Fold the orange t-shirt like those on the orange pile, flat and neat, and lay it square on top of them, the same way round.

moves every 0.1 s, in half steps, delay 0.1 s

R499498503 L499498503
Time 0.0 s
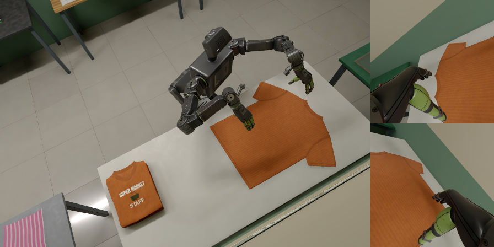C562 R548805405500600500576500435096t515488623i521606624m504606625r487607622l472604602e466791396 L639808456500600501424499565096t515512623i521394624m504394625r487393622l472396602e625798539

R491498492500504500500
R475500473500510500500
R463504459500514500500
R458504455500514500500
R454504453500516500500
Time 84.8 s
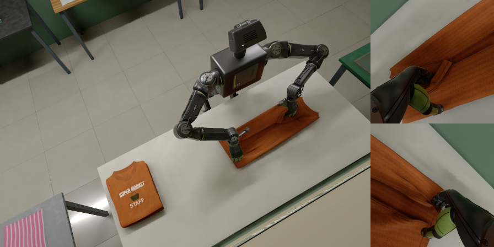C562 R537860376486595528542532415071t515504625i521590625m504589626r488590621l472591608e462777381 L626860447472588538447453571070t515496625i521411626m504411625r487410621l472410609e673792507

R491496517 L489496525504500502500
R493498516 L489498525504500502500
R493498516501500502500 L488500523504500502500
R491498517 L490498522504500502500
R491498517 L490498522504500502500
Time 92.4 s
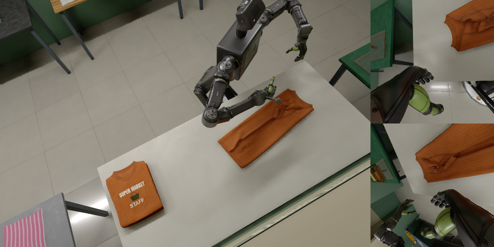C562 R602796460557483580522597505071t515504625i521590625m504589626r488590621l472591608e498772395 L652830539458587528427450547070t515496625i521411626m504411625r487410621l473410609e645777614

R531436426588568525500
R525448412589568527500
R517464398591568526500
R506480388591568526500
R495496383591568526500
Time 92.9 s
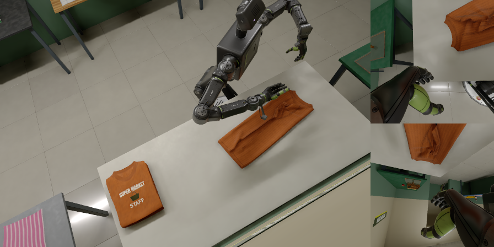C562 R610783432593465503525570567071t515504625i521590625m504589626r488590621l472591608e485771401 L652830539458587528427450547070t515496625i521411626m504411625r487410621l473410609e645777614

R482510386591568526500
R470522393590566524500
R459532406589564522500
R453542419585562520500
R447548433583558519500e473484525
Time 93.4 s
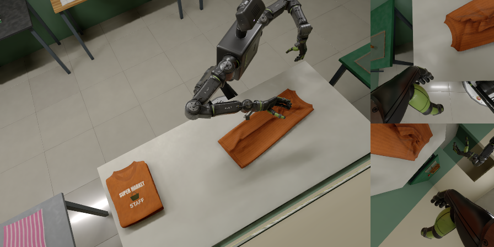C562 R601792401576514437562513577071t515504625i521590625m504589626r488590621l472591608e476769408 L652830539458587528427450547070t515496625i521411626m504411625r487410621l473410609e645777614

R442550448582556517500e476480523
R439550463576554516500e480480521
R441546479572552516500
R443542489568550514500
R446542499565546513500
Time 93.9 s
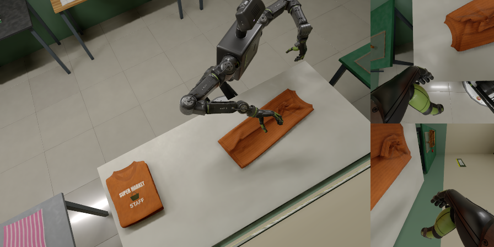C562 R586806392541566437590484540071t515504625i521590625m504589626r488590621l472591608e471765412 L652830539458587528427450547070t515496625i521411626m504411625r487410621l473410609e645777614

R449536509558544513500
R452528514554540513500
R455524519549536513500e491480512
R461520520544534512500e494480510
R466516522538530510500
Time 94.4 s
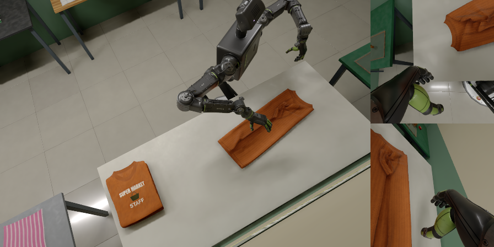C562 R572817396513594470599485495071t515504625i521590625m504589626r488590621l472591608e468761416 L652830539458587528427450547070t515496625i521411626m504411625r487410621l473410609e645777614

R471510522533526509500
R476508519528522509500
R480506517523518508500
R485502513517514506500
R490500510514510504500
